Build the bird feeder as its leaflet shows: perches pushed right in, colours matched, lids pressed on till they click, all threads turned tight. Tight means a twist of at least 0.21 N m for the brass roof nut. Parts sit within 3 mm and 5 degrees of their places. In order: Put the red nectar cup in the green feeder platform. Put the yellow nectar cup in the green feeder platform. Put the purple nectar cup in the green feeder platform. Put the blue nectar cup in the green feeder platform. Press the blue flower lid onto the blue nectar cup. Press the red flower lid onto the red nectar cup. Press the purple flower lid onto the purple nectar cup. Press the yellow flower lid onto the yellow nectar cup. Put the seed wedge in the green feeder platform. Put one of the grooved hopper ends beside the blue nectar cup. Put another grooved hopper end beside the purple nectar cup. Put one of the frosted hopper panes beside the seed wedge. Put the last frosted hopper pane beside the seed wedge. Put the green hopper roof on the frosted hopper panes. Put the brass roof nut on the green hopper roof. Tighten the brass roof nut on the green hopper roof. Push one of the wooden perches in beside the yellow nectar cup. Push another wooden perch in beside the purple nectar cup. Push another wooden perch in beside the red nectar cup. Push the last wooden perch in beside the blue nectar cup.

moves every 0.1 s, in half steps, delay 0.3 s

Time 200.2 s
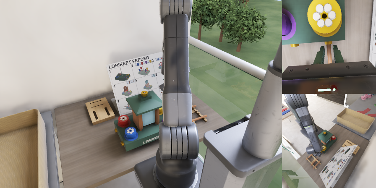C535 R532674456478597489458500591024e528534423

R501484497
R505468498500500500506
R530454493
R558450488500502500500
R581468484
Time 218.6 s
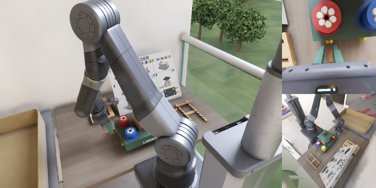C535 R457670422523597510542500409024e472532386

R488442567497500503500
R510456563500502504500
R540470561500502504500
R562482558498500505500
R579492557498500505500
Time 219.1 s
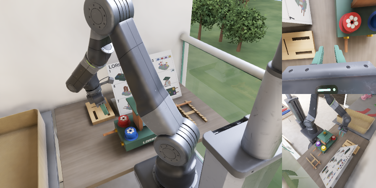C535 R450652439519598508542499409030e481527388

R589496555500500504500
R594498555500500504500
R593500553497500503500
R594500555497500503500
R594500555500500504500
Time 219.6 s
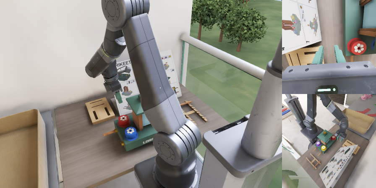C535 R466649454514599506541500409030e491525394

R594502550500502504500
R594506544499502503500
R593514538499500503500
R594520531500500504500
R597526523500500504500
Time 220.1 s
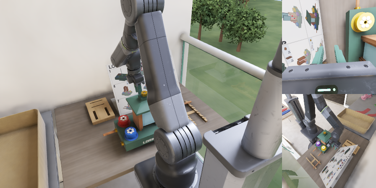C535 R494649470509599504541500409030e502525403

R599534516499500503500
R598538510497500503500
R597540508497502503500
R598542505500502504500
R596542504500500504500
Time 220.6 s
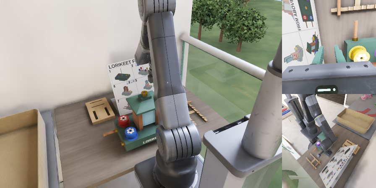C535 R520657477505600502541500409030e512528413

R591538504499500503500
R580534504499500503500
R558524503
R535514500500500500500
R515504500
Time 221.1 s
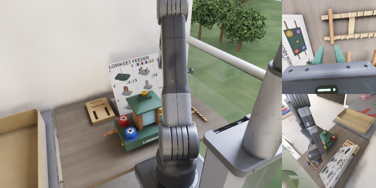C535 R545668479501600500540500408030e526535425

R504500498
hold
hold
hold
hold
R496498495
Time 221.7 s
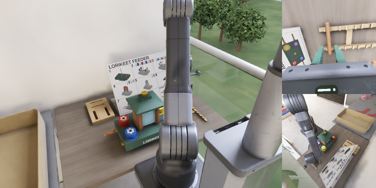C535 R552671480500600500540500408030e531538428

hold
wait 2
R499506498
R499514498
R498530496
R498542496500502500500
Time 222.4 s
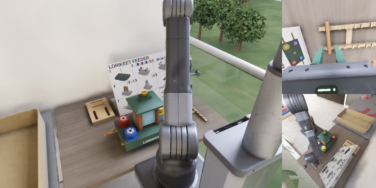C535 R551671480500600500540500408030e531538428

R499544498
R499534498
R499518498
hold
hold
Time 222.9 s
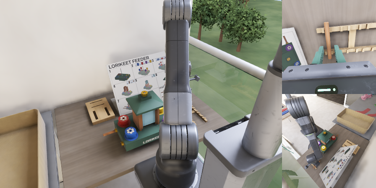C535 R551680480500600500539500408030e531543434

R498498496500500500470
hold
hold
hold
hold
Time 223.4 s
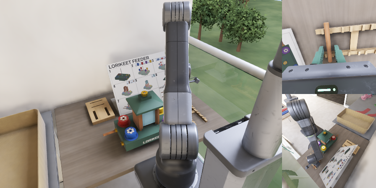C535 R551682480500600500539500408028e531544436

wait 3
R491466500
R478434501
R453420503
R428426505
R415426506500498500500
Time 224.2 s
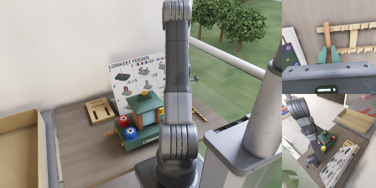C535 R550678480500600500539500408011e531543434

R414426507
R415426506
R415426506
R415428506
R415430505
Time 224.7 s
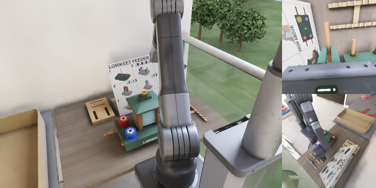C535 R530658482501600500540500408011e521532420

R414438494
R416448482
R416462467
R415472456
R416484443
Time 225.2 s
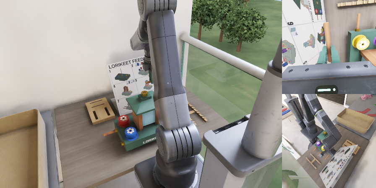C535 R507640482501600500540500408011e512526409

R416492432
R415496426
R417498425
R417500425498498501500
R417500425
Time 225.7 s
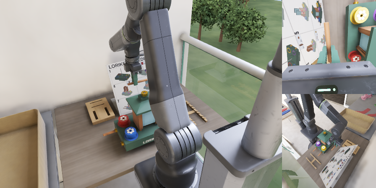C535 R484635468501600500540500408011e506522397

R421504423
R429508422
R442518418
R455528417
R470538413
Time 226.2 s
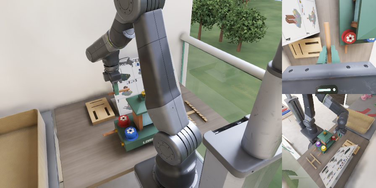C535 R462635448501600500541499409011e501520387

R481546408
R490554406
R496558406
R498558405
R498556405
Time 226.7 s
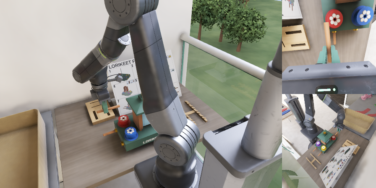C535 R453645424501600500541500409011e497519379

R498554411
R498548420498498501500
R499536442
R500522465
R502510484
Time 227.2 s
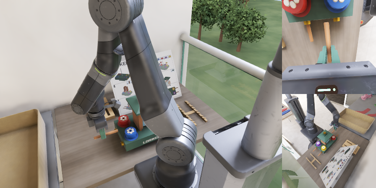C535 R452660400501600500541500409011e489521372

hold
hold
hold
hold
hold
R503500503
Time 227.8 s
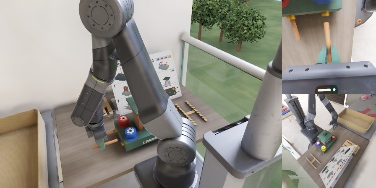C535 R451665393501600499542499409011e483523370

hold
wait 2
R503518501
R503536503
R503542503
R505536502
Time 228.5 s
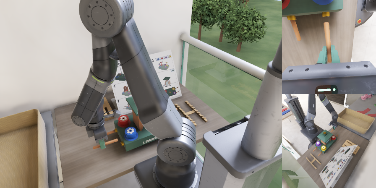C535 R451665393500600499542499409011e483523370

R510524502
R513512505
R516504506
R516500506
R511498504
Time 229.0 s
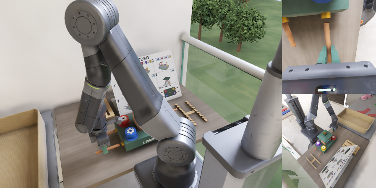C535 R453674394501600499542499409011e473528373

R510498502502500499500
hold
hold
R497498497
R486494493
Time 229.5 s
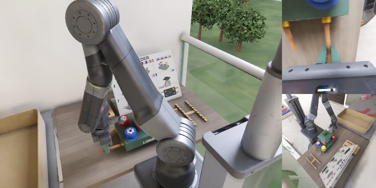C535 R454674395499600500541500409011e474528374

R483480492
R491466495
R498456496
R499456498
R500472500
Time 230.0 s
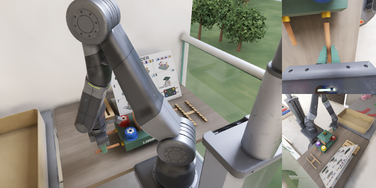C535 R452672394501600500542500409011e475527372

hold
hold
hold
R503518501
R504536500501498497500
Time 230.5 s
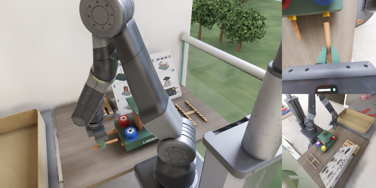C535 R451665393501600500541500409011e484523370

R504542500
R505536502501498497500
R511524504
R515512504
R516502506
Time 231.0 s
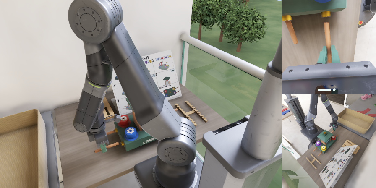C535 R452671393502600500542500409011e476526371

R517500508
hold
R507500501
hold
hold
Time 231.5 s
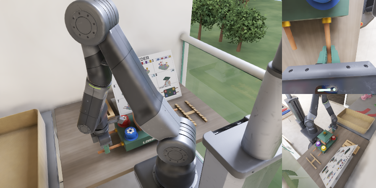C535 R455674395503600501542499409011e473528373

R519498509
R536498517
R543498518
R540500517
R532500514
R524500509
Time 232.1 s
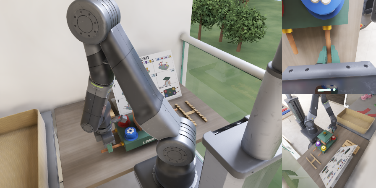C535 R458674396503600501543499410011e475527375

R513498505
R505498502
hold
hold
R504500500500500500513
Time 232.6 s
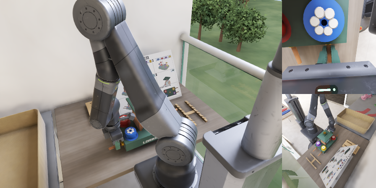C535 R466674400502600501543500410011e477527378

hold
hold
hold
hold
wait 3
R500482500
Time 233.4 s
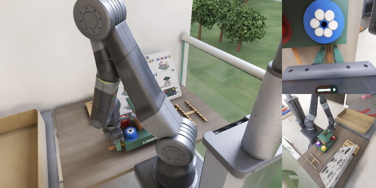C535 R466674400502600501543500409024e477527378

R499460498500500500536
R492430492
R483410486
R480406480
R480414480
R485436487
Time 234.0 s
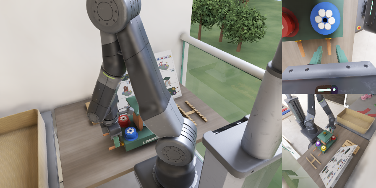C535 R465666399502600501543500409038e487522374

R490462493
R495484498
hold
hold
hold
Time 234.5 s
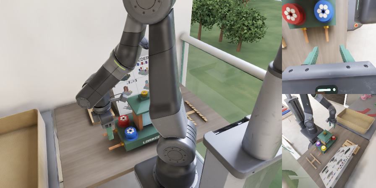C535 R461647395502600501543500409060e508515365

R502498499
hold
hold
hold
hold
hold
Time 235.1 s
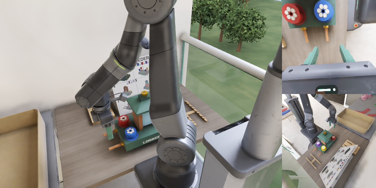C535 R460646395502600501543500409060e508515365

hold
hold
hold
hold
hold
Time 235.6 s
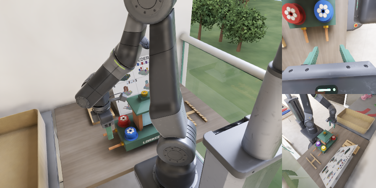C535 R461646395502600501543499410060e508515365

hold
hold
hold
hold
hold
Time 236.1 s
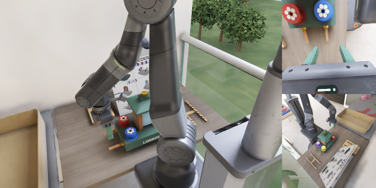C535 R461646395502600501543499410060e508515365

done
